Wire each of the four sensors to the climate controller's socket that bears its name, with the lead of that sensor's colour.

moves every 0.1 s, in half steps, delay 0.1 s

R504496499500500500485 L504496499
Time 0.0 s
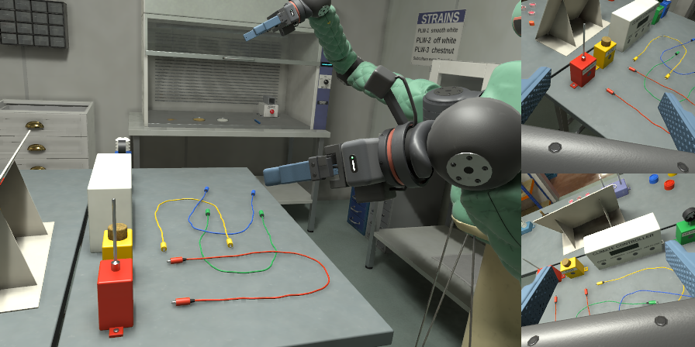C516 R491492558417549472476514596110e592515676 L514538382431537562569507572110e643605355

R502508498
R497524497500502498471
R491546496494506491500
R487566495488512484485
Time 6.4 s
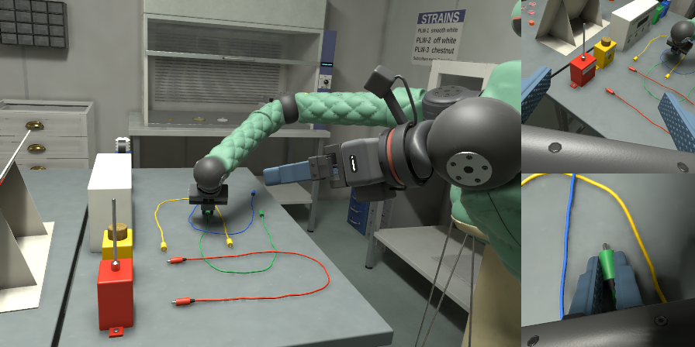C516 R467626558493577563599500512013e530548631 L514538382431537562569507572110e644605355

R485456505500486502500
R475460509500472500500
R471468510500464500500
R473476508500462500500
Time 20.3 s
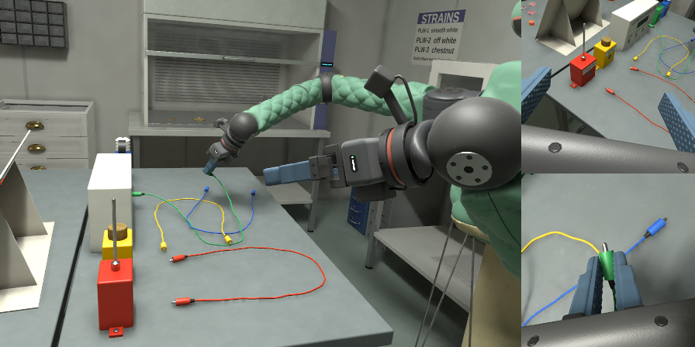C516 R459602590445578529547500588013e571531668 L514538382431537562569507572110e644605355

R434500528500462500500
R438500526500464500500
R436502524498464500500e491508496
R436504524498462500500
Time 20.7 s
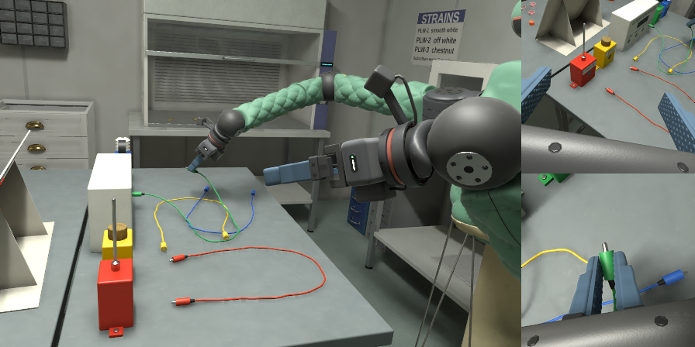C516 R444603596440579513521500598013e573531669 L514538382431537562569507572110e644605355

R437506522498462502500
R437508520500462502500
R434510518500464500500
R434514516500464500500
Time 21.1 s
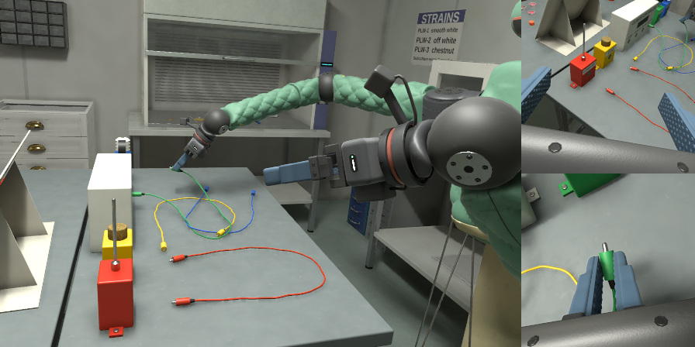C516 R430606601438579496493500600013e570531667 L514538382431537562569507572110e644605355

R428520515500466502500
R425524512500470502500
R430528507500482500500
R443528500
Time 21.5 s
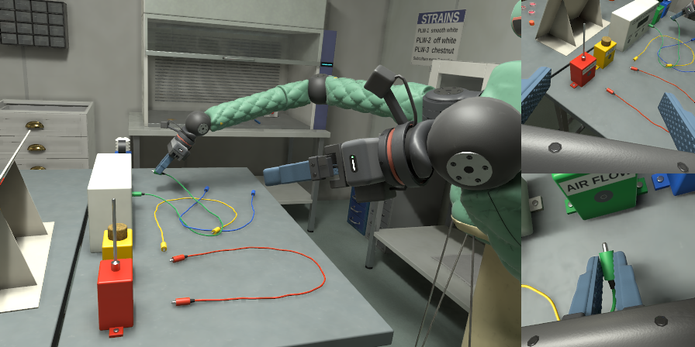C516 R416611604440579483473500596013e563533663 L514538382431537562569507572110e644605355

R464518495
R483506496500500502500
R496498499
hold
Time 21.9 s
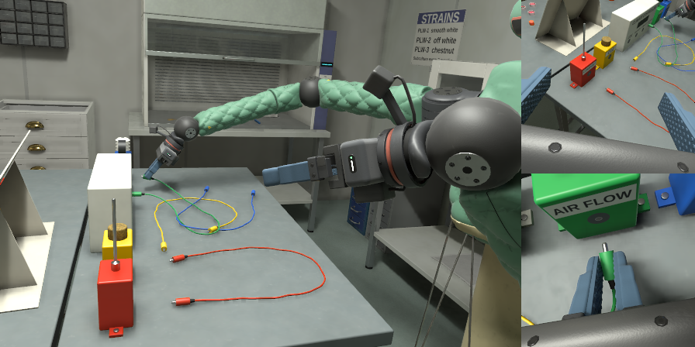C516 R408615603440578483472500596013e555536657 L514539382431537562569507572110e644605355

hold
hold
R502498500501498496500 L502498500
R504496499504498489500
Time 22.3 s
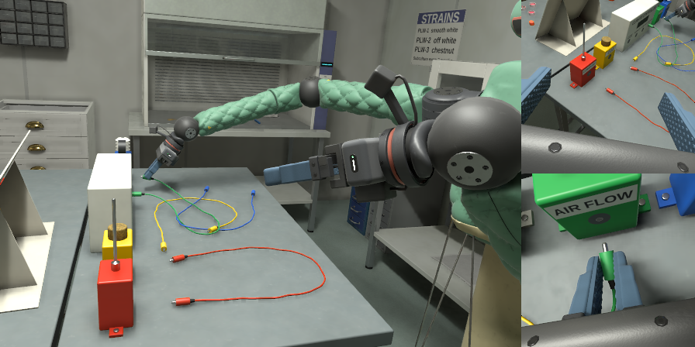C516 R408616603441579483472500596013e555536657 L514538382431537562569507572110e644605355

R503496497505500485500
R503496497506500480500
R504496499508500478500
R504496499506500482500
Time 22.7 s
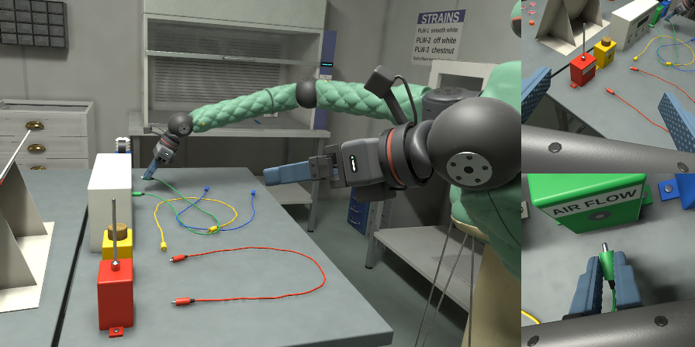C516 R408616603453587486472500596013e551537654 L514539382431537562569507572110e644605355

R504496499504498489500
R502494502503500493500
R493494495
R482496492
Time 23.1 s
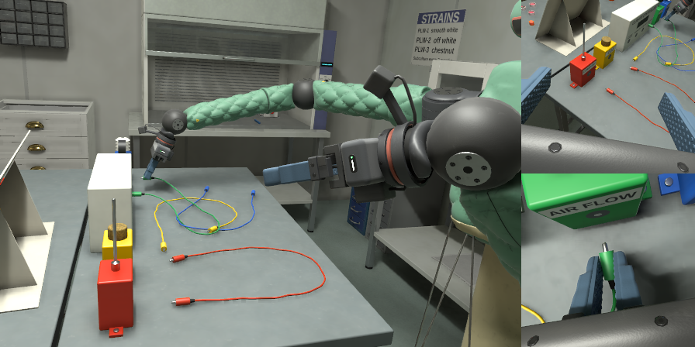C516 R407616603459590488471500596013e548538651 L514538382431537562569507572110e644605355

R476496491
R474496491
R478494492
R485494495
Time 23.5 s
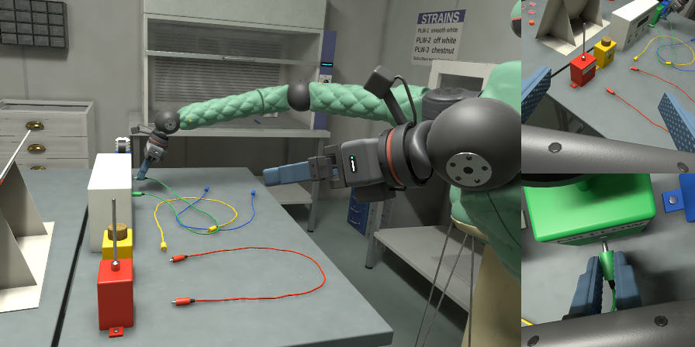C516 R402616601459590488471500596013e543539647 L514539382431537562569507572110e644605355

hold
R498496498
hold
hold
R491498496
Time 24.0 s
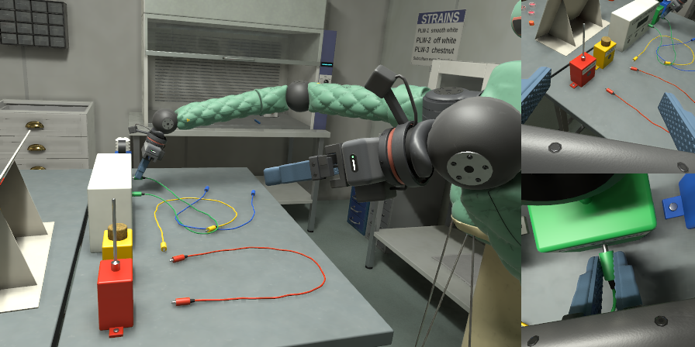C516 R401616601459590488471500596013e543539646 L514538382431537562569507572110e644605355

R484498493
R484498493499500504500
R484498493
R487498495
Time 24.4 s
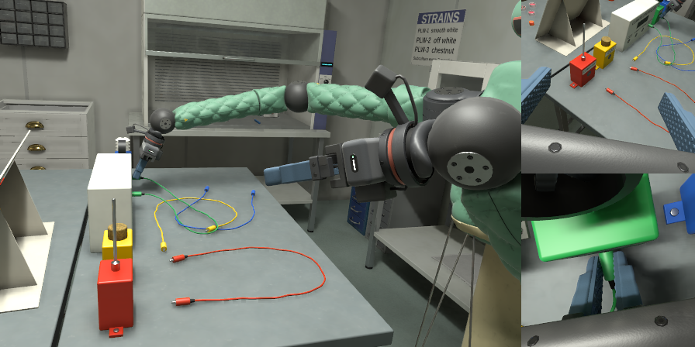C516 R399616600459590487471500596013e541540644 L514538382431537562569507572110e643605355

R487498495499500506500
hold
hold
R483498496
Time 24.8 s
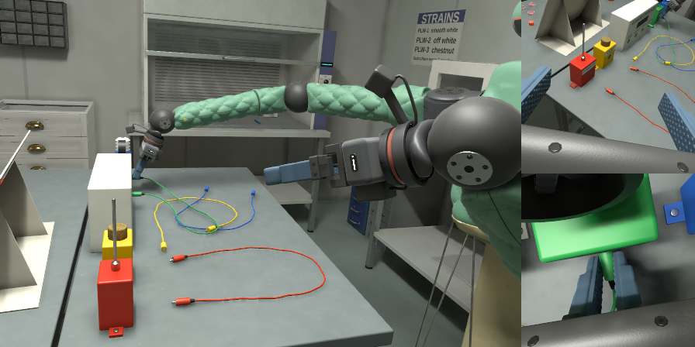C516 R399615600460591488471500596013e540540644 L514538382431537562569507572110e643605355

R480498494498500509500
hold
hold
hold
hold
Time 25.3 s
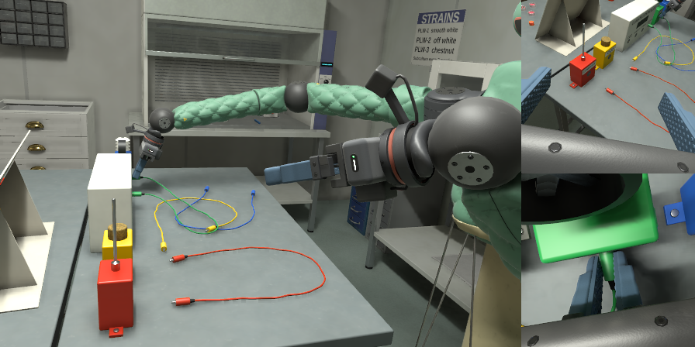C516 R399615600460591487471501596013e540540643 L514538382431537562569507572110e643605355

hold
R493500495499500506500
R504500499501500504500
R506500499
hold
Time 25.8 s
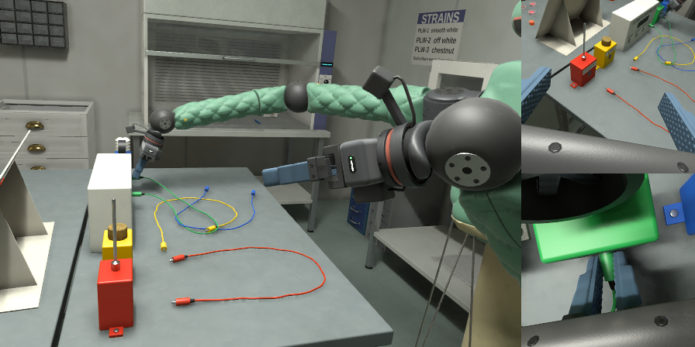C516 R399615600459590488472500596013e541540645 L514539382431537562569507572110e643605355

hold
hold
R503500497500498500520
hold
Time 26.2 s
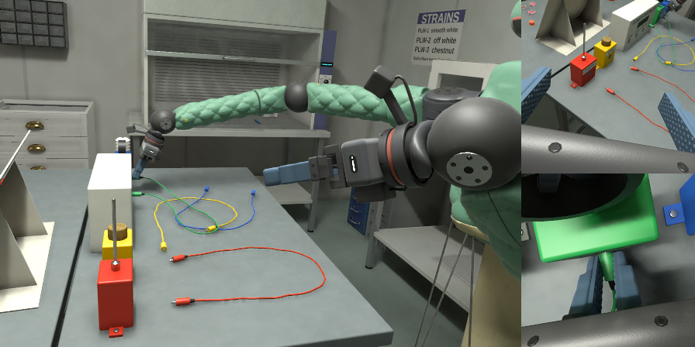C516 R399615600458590488471500596013e541540645 L514538382431537562569507572110e644605355

hold
R504496499
hold
hold
